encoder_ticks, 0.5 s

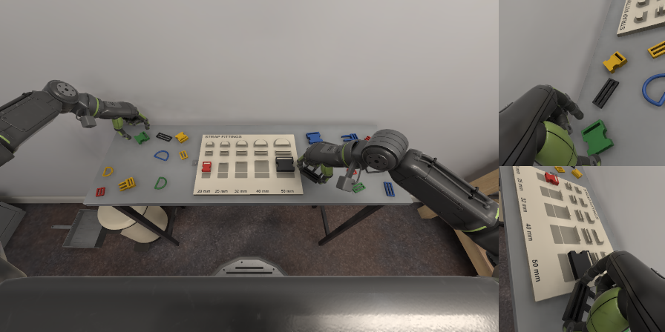R joints 23 56 -35 125 58 -65 2, 392 -182 56, 0 -1 -100, 68 74 -1, 34, tips 15 13 124, 15 80 125, 6 44 63, -10 41 57, -21 41 52. L joints 69 54 -81 54 119 -54 -63, 576 396 38, 0 -1 -100, -67 74 -1, 35, tips 15 -12 124, 15 -81 125, 6 -44 74, -10 -40 66, -21 -39 59. Torso joints 414. Base. Head 0 57. Camera 93 1 569, 54 0 -84, 0 -100 0
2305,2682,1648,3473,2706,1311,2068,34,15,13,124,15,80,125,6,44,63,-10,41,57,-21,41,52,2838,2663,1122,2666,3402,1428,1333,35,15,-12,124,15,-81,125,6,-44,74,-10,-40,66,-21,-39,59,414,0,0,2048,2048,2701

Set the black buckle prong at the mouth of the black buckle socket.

2424,2582,1534,3366,2937,1235,1635,19,17,31,122,17,62,123,6,45,63,-10,43,55,-21,42,51,2839,2665,1120,2671,3398,1431,1338,35,14,-12,124,15,-81,125,6,-44,74,-10,-40,66,-21,-39,60,414,0,0,2048,2048,2701
